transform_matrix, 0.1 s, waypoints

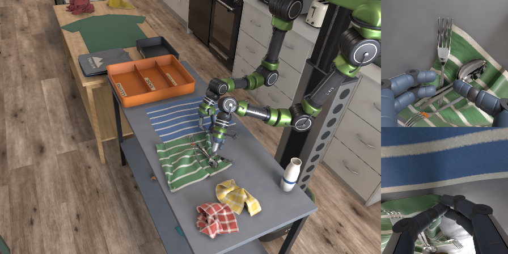R 508 -97 25, 0 34 -94, -100 8 3, 0, tips 0 -3 142, 12 3 144, -12 5 144. L 553 71 52, 0 0 -100, 74 68 0, 22, tips 0 20 130, 12 -19 131, -12 -19 130. Base. Camera 1150 924 1083, -35 -67 -65, -90 42 5
right matrix: -0.081 -0.997 0.002 0.508 -0.937 0.077 0.342 -0.097 -0.341 0.026 -0.940 0.025; gripper: 0.000; thumb: 0.000 -0.003 0.142; index: 0.012 0.003 0.144; middle: -0.012 0.005 0.144
left matrix: -0.678 0.735 0.004 0.553 0.735 0.678 0.003 0.071 -0.001 0.005 -1.000 0.052; gripper: 0.022; thumb: 0.000 0.020 0.130; index: 0.012 -0.019 0.131; middle: -0.012 -0.019 0.130
base: 0.000 0.000 0.000

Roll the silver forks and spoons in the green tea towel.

right matrix: -0.083 -0.997 -0.006 0.507 -0.938 0.076 0.337 -0.097 -0.336 0.034 -0.941 0.025; thumb: 0.000 0.014 0.131; index: 0.012 -0.011 0.137; middle: -0.012 -0.010 0.137
left matrix: -0.672 0.741 0.000 0.551 0.741 0.672 0.004 0.071 0.003 0.002 -1.000 0.037; gripper: 0.020; thumb: 0.000 0.019 0.130; index: 0.012 -0.018 0.131; middle: -0.012 -0.018 0.131
base: 0.000 0.000 0.001
